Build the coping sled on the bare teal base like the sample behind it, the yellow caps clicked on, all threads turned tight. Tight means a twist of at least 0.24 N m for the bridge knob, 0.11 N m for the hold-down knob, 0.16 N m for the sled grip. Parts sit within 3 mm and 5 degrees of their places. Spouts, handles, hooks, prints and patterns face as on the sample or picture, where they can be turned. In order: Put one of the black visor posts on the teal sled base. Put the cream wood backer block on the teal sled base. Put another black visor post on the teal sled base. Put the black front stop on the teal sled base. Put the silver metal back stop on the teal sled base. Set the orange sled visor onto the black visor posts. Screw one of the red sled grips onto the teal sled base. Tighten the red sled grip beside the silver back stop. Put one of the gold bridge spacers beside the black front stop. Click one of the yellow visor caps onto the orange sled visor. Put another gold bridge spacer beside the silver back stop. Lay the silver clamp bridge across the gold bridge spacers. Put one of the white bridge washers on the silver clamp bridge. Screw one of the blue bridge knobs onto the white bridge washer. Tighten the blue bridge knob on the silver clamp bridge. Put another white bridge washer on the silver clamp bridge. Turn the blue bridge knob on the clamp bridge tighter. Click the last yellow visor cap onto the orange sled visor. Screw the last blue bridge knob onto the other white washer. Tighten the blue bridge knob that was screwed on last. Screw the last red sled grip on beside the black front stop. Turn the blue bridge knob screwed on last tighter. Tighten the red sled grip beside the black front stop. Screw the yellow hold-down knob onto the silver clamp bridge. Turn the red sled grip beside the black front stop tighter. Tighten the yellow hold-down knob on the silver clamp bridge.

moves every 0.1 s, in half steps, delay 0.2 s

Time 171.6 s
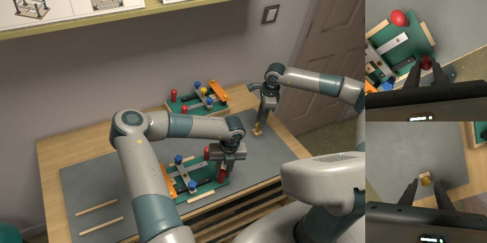C546 R590732472500600500508500600047e661656426 L541738404500600500599500489029e463649379

L499498497501646498500e500502500
L499498497500646500500
L499498497500646500500
L499500497498646499500
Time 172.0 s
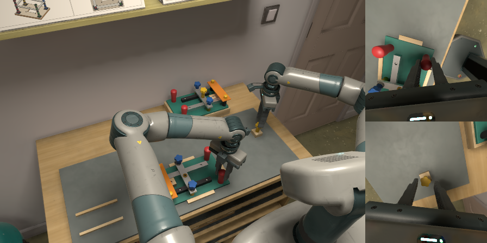C546 R590732472500600500508500600047e661656426 L541738404500600500561500420029e463649379

L499500497498646499500
L499500497498646499500
L498500499498646499500
L498500499498646499500e500504500
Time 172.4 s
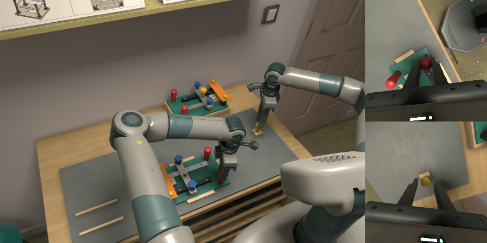C546 R590732472500600500508500600047e661656426 L541738404500600500483500401029e463650379

L498500499498646499500
L498500499500646500500
L498500499500646500500
L498500499500646500500
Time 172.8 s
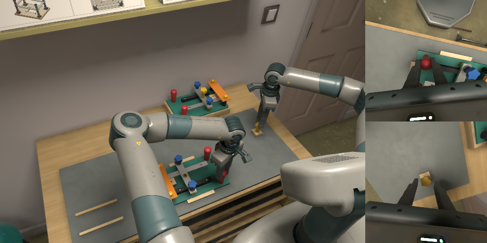C546 R590732472500600500508500600047e661656426 L541739404500600500417500445029e463650378

L498500499500644500500
L498500499500644500500e502502501
L498500499500646500500
L498500499500646500500
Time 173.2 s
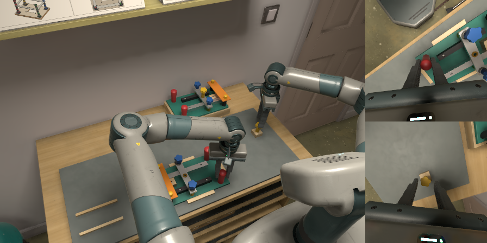C546 R590732472500600500508500600047e661656426 L541739404500600500402500522029e463651378

L499500497500638500500
L499500497500600500500
L499500497500558500500
hold
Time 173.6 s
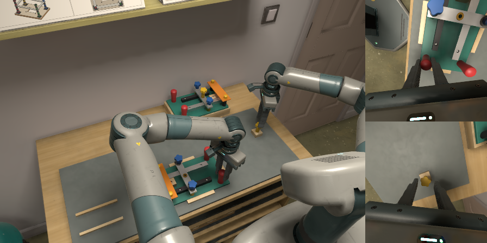C546 R590732472500600500508500600047e661656426 L541739404500600500444500583029e463651378

hold
hold
hold
R500512496 L499500497500454500510
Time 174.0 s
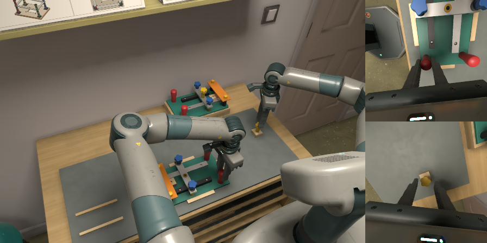C546 R590732472500600500508500600047e661656426 L541739404500600500453500588029e463651378

R502524494 L499500497500408500509e500498500
R502534494 L498498499500372500500
R500532496 L498498499500360500500
R498524496 L499496497500356500500
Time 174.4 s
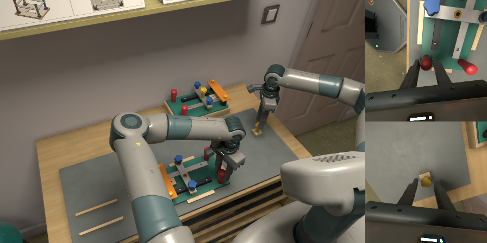C546 R590735471500600500508500600047e661657426 L541739404500600500423500564038e463651379

R498516496 L499498497500356500500
R499508497 L499498497502354501500
R499502497500500500479 L499498497502354501500e502498501
R499500497 L499498497500354500500
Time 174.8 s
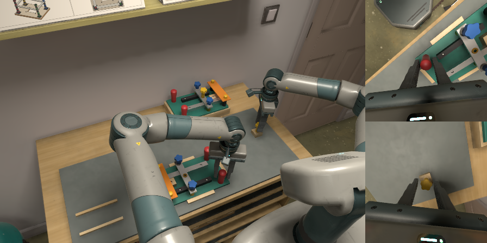C546 R590739471500600500508500600047e661659426 L541739404500600500401500489038e463651378

R499500497 L499498497500354500500
L499500497500354500500e500500500
L499498497500354500500
R499500497500500500493 L499498497500354500500
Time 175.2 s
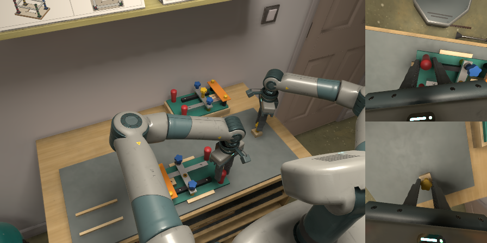C546 R590739471500600500508500600032e661659426 L541739404500600500440500420038e463651379

R499500497500500500504 L499498497500354500500
L498498499502354501500e500496500
L498498499502356501500
L499498497502356501500
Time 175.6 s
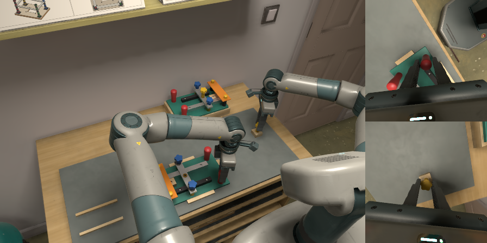C546 R590739471500600500508500600032e661659426 L541739404500600499517499401038e463651378

L499498497500354500500e506496502
L499498497500354500500
L498498499500354500500
L499498497500354500500
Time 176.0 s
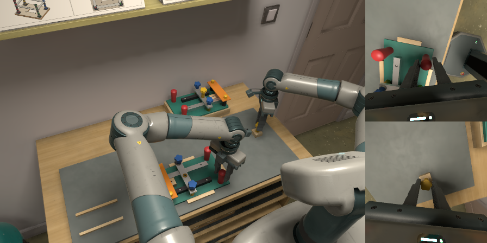C546 R590739471500600500508500600032e661659426 L541739404500600500577500437038e463650379

L499498497500362500500
L499498497500400500500
L499498497500450500486
L499498497500524500500
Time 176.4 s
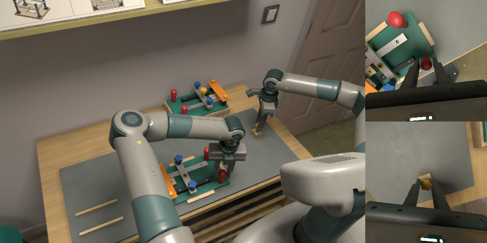C546 R590739471500600500508500600032e661659426 L541739404500600500599500517038e463649378

L499500497500584500500
L499500497500624500500e503504502
L499500497500642500500
L499500497500646500494
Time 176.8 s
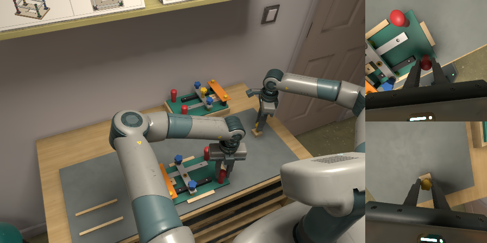C546 R590739471500600500508500600032e661659426 L541739404500600499599500488029e463650378

L498500499500648500500
L498500499500648500500
L498500499501650498500e498500499
L498500499501650498500
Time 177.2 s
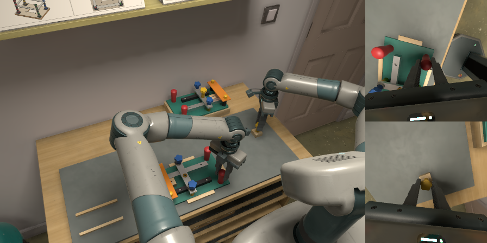C546 R590739471500600500508500600032e661659426 L541739404500600500559500419029e463650379

L498500499500650500500
L498500499500648500500
L498500499500648500500
L498500499500648500500
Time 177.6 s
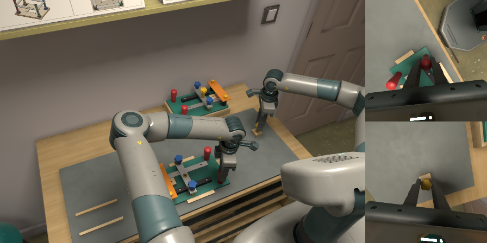C546 R590739471500600500508500600032e661659426 L541739404500600500490500401029e463650379

L498500499498650499500
L498500499498650499500
L498500499498650499500e500500500
L498500499500650500500
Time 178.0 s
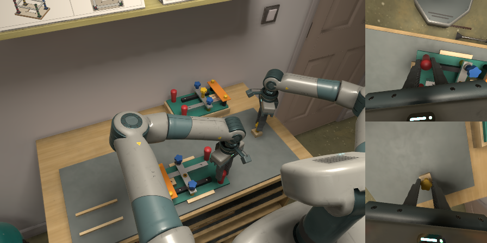C546 R590739471500600500508500600032e661659426 L541739404500600500414500449029e463651378

L498500499500650500500
L499500497500644500504
L498500496500622500500
L498500496500590500500
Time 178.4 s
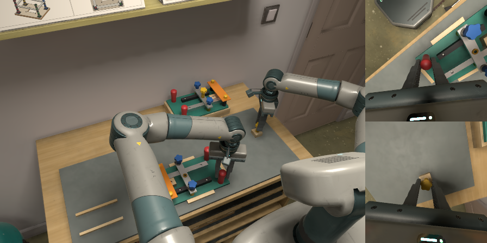C546 R590739471500600500508500600032e661659426 L541739404500600500404500527030e463651379

L498500496500556500500
hold
hold
hold
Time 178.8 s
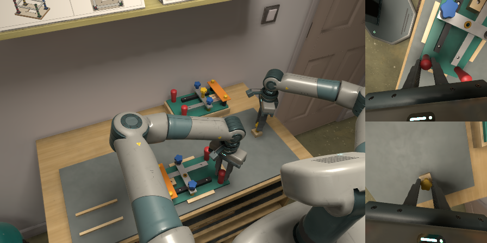C546 R590739471500600500508500600032e661659426 L541739404500600500420500560029e463651378

hold
L499500497500504500504
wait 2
R499482497 L499498497500504500510
R498458496500498500500 L499494497500504500509
R489416491502492501500e497462501 L499482497
